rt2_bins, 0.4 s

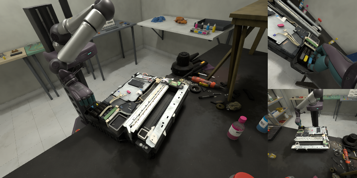R 454 -170 116, 9 0 -100, 100 1 9, 13, tips 15 27 125, 15 66 125, 7 43 69, -10 41 61, -21 40 55. Base. Camera 954 -384 583, -53 57 -63, 79 61 -11

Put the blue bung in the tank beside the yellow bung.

0 128 128 128 128 128 128 206 128 123 128 128 133 128 128 128 128 128 128 128 128 128 128 128 128 128
